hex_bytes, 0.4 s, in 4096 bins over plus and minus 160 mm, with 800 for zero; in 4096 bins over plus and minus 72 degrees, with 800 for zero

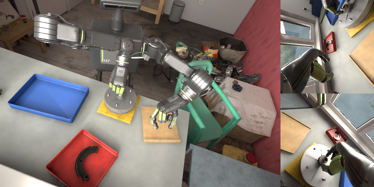R 8 619 524, 1 100 1, -12 1 -99, 18, tips 15 24 124, 15 70 125, 6 43 74, -10 40 66, -22 39 60. L 187 559 323, 2 84 -54, 100 0 3, 42, tips 15 -18 125, 24 -75 125, 7 -76 125, -10 -40 66, -22 -39 60. Base. Camera 733, 13 76 64, 99 -16 0

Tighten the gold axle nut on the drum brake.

80B8087FD8027FB2FBD1C8008008008008008008008008008008008008008008007FB7FD809800800800904800800800800800800800800800800800800800800800800800800
